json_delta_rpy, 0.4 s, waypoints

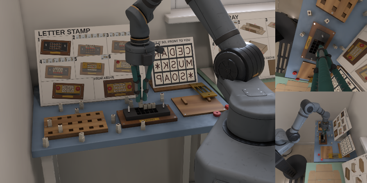R 496 -239 78, 0 1 -100, 95 32 0, 13. Base. Camera -56 813 658, 43 -80 -43, -89 -46 -2

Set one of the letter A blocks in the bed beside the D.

{"arm": {"position": {"x": 0.0, "y": 0.0, "z": -8.0}, "rotation": {"roll": 0.0, "pitch": 0.0, "yaw": -0.3}, "grip": 0.00}, "base": {"forward": 0.4, "left": 0.5, "turn_left": 0.0}}
